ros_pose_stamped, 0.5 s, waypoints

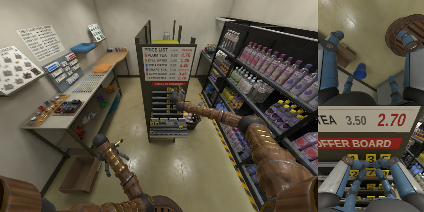R 977 -168 356, 97 -1 -24, -17 -71 -68, 26, tips 0 -19 174, 18 0 173, 6 27 177, -28 -6 177. L 445 355 98, 0 0 -100, 0 -100 0, 195, tips 0 110 179, 110 0 179, 0 -110 179, -110 0 179. Base. Head 0 43. Camera 121 -1 973, 73 0 -68, 0 -100 0
right_pose: {position: {x: 0.9771, y: -0.1684, z: 0.3558}, orientation: {x: -0.727, y: 0.303, z: -0.571, w: 0.233}}
right_gripper: {position: 0.0260}
right_thumb: {thumb_x: 0.0000, thumb_y: -0.0185, thumb_z: 0.1741}
right_index: {index_x: 0.0178, index_y: 0.0000, index_z: 0.1731}
right_middle: {middle_x: 0.0057, middle_y: 0.0271, middle_z: 0.1766}
right_ring: {ring_x: -0.0280, ring_y: -0.0057, ring_z: 0.1770}
left_pose: {position: {x: 0.4451, y: 0.3547, z: 0.0982}, orientation: {x: -1.000, y: 0.000, z: 0.001, w: 0.001}}
left_gripper: {position: 0.1954}
left_thumb: {thumb_x: 0.0000, thumb_y: 0.1097, thumb_z: 0.1788}
left_index: {index_x: 0.1098, index_y: 0.0000, index_z: 0.1788}
left_middle: {middle_x: 0.0000, middle_y: -0.1098, middle_z: 0.1788}
left_ring: {ring_x: -0.1098, ring_y: 0.0000, ring_z: 0.1788}
base: {forward: 0.0000, left: 0.0000, turn_left: 0.000}
head: {pan: -0.001, tilt: 0.749}

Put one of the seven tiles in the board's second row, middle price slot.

right_pose: {position: {x: 0.9846, y: -0.1685, z: 0.3525}, orientation: {x: -0.726, y: 0.303, z: -0.571, w: 0.234}}
right_gripper: {position: 0.0114}
right_thumb: {thumb_x: 0.0000, thumb_y: -0.0189, thumb_z: 0.1746}
right_index: {index_x: 0.0180, index_y: 0.0000, index_z: 0.1731}
right_middle: {middle_x: 0.0000, middle_y: 0.0190, middle_z: 0.1731}
right_ring: {ring_x: -0.0190, ring_y: 0.0001, ring_z: 0.1731}
left_pose: {position: {x: 0.4442, y: 0.3545, z: 0.0986}, orientation: {x: -1.000, y: 0.000, z: 0.000, w: 0.001}}
base: {forward: -0.0001, left: -0.0001, turn_left: 0.000}
head: {pan: -0.002, tilt: 0.750}
